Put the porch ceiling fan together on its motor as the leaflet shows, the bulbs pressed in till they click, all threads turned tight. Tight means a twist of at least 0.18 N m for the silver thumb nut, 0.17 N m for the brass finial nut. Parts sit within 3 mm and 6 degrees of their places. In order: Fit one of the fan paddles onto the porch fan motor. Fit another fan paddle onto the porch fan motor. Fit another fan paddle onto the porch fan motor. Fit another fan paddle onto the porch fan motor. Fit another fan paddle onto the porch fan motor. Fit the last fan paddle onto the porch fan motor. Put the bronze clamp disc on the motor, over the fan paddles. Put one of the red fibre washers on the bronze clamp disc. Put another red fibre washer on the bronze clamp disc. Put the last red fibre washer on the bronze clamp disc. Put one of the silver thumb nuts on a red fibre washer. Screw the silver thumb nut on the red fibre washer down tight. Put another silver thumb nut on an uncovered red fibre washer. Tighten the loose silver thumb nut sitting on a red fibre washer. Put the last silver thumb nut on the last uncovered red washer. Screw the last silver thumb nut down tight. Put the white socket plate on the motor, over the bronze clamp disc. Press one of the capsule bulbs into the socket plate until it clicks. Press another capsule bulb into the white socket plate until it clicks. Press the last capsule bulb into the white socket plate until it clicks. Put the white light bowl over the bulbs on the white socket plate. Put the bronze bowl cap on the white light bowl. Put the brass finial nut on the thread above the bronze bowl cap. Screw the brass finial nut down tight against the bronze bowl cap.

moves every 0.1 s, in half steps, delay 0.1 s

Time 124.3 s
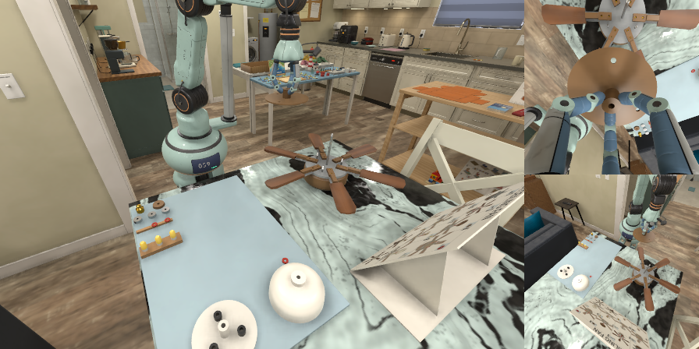C535 R522559454500600500453500412022t500481646i516510645m483507645e445495495

B505519496
Rt501515493i483487489m517492491 B504517496
B503514497
B503510498
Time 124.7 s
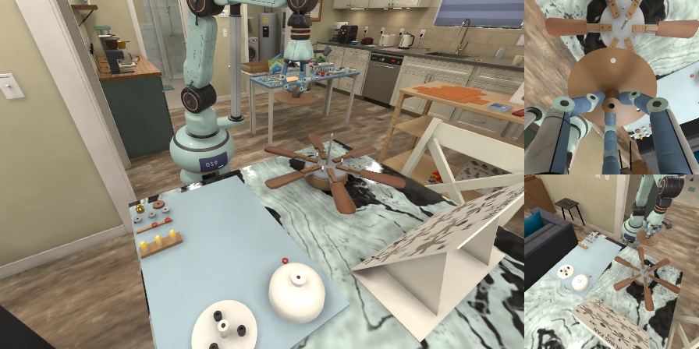C535 R529559456500600500452500412022t500481646i516510645m483507645e453495497

B502507498
B501504499
B500503500
B500507500
